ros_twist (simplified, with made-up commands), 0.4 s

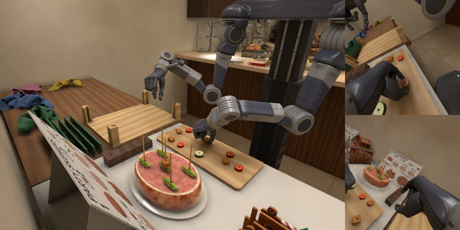R 440 -329 184, 32 38 -87, 84 30 44, 21, tips 15 22 125, 15 72 125, 7 43 74, -10 40 66, -22 39 59. L 361 -101 30, -22 -1 -97, -4 100 0, 10, tips 15 -28 124, 16 -63 126, 7 -44 69, -10 -40 61, -21 -40 55. Base. Camera 965 328 489, -62 -66 -43, -73 68 1

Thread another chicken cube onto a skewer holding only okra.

right_twist: {linear: {x: 0.000, y: 0.000, z: 0.000}, angular: {x: 0.00, y: 0.00, z: 0.00}}
right_gripper: {position: 0.021}
right_thumb: {thumb_x: 0.000, thumb_y: 0.000, thumb_z: 0.000}
right_index: {index_x: 0.000, index_y: 0.000, index_z: 0.000}
right_middle: {middle_x: 0.000, middle_y: 0.000, middle_z: 0.000}
right_ring: {ring_x: 0.000, ring_y: 0.000, ring_z: 0.000}
right_little: {little_x: 0.000, little_y: 0.000, little_z: 0.000}
left_twist: {linear: {x: 0.020, y: 0.013, z: 0.110}, angular: {x: 0.00, y: 0.01, z: 0.34}}
left_gripper: {position: 0.000}
left_thumb: {thumb_x: 0.000, thumb_y: 0.000, thumb_z: 0.000}
left_index: {index_x: 0.000, index_y: 0.000, index_z: 0.000}
left_middle: {middle_x: 0.000, middle_y: 0.000, middle_z: -0.007}
left_ring: {ring_x: 0.000, ring_y: -0.002, ring_z: -0.004}
left_little: {little_x: -0.001, little_y: -0.002, little_z: -0.004}
cmd_vel: {linear: {x: 0.000, y: 0.000}, angular: {z: 0.000}}
